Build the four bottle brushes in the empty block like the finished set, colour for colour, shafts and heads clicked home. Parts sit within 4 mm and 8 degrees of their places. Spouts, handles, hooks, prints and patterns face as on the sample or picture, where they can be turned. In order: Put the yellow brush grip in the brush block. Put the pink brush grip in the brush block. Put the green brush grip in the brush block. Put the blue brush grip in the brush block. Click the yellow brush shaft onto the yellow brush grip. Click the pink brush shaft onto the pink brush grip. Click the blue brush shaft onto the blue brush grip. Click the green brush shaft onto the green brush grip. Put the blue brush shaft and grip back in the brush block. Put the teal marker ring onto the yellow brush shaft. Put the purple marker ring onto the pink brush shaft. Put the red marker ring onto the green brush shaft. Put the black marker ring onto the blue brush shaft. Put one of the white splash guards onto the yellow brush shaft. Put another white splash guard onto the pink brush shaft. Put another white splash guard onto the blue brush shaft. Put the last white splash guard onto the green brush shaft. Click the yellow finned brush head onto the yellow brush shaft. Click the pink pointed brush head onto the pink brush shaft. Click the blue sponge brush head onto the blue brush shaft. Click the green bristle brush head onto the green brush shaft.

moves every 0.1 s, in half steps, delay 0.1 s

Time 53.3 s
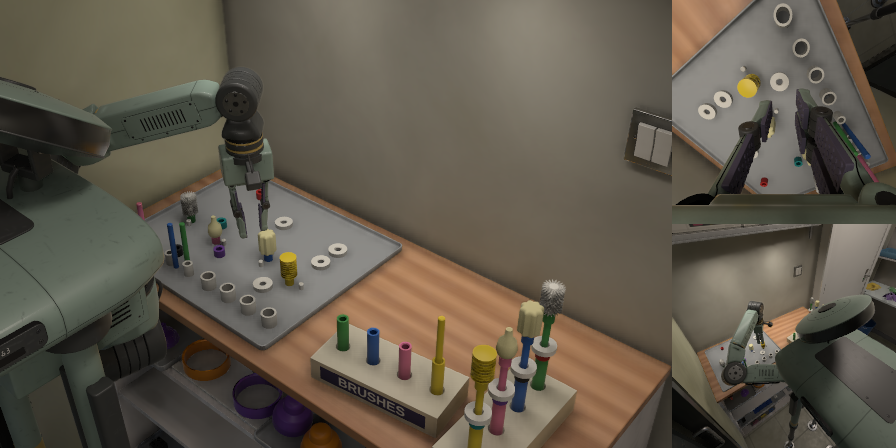C535 R454712556501600500403501476025e371680554

R394508556e419506436
R397508554e429496430
R396508556e438500434
R396508556e448492434
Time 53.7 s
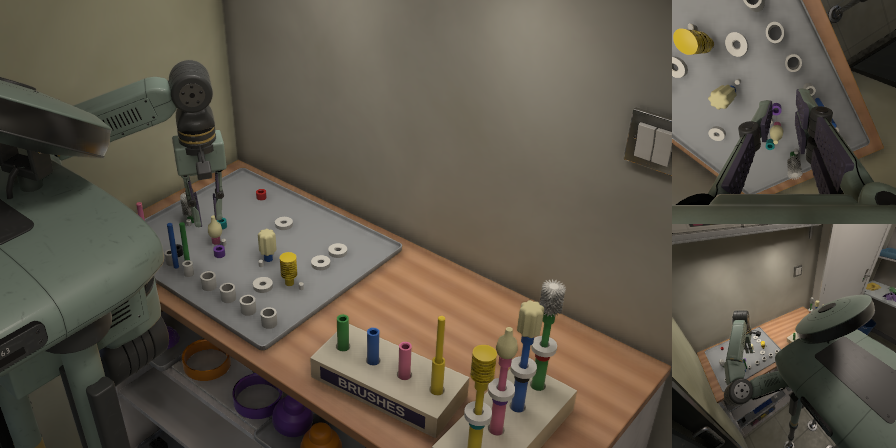C535 R432714568501600500403500476025e353681540

R400508559e460502449
R401508561e467510461
R408508560e477496463
R414508558e484490468
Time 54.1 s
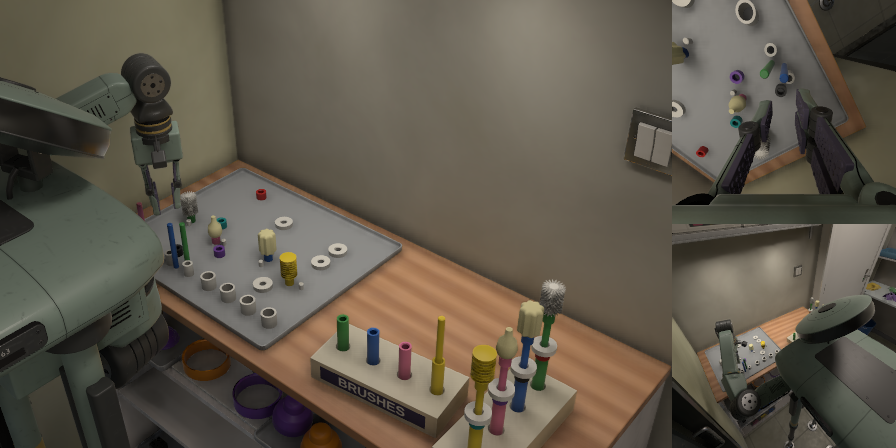C535 R411715580501600500403501476025e344682529

R431506549
R454504535
R475502521
R492500509
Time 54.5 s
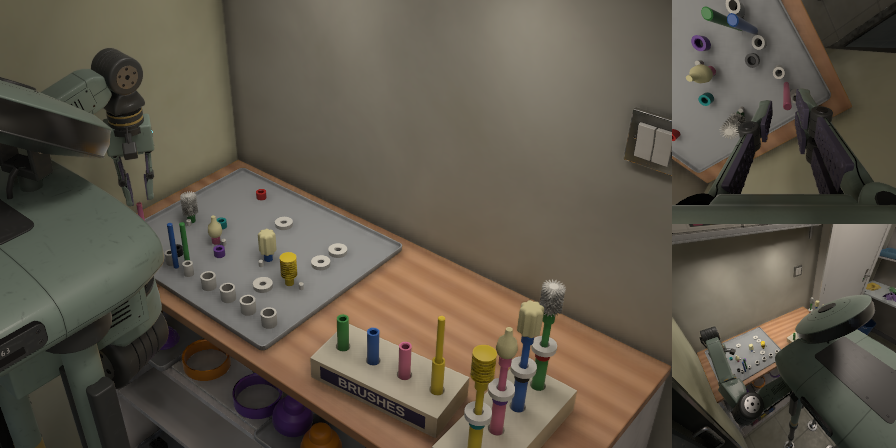C535 R398716590500600500403500475025e341682525

hold
hold
hold
R500510500
